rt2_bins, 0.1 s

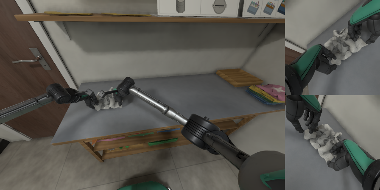R 580 67 836, 0 6 -100, 93 37 2, 31, tips 15 23 124, 21 70 125, 4 69 125, -13 70 121, -28 72 109. L 566 205 843, 0 -13 -99, -99 10 -1, 18, tips 12 -31 124, 24 -61 128, 4 -68 126, -13 -66 123, -29 -66 110. Base. Head -9 34. Camera 151 -13 1281, 72 -12 -68, -15 -99 2

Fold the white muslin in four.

0 129 128 127 127 127 123 172 128 128 128 128 128 128 128 128 128 128 128 128 128 128 128 130 130 130 125 128 126 170 128 128 128 127 127 128 128 128 128 128 127 127 128 126 128 128 128 128 128 128
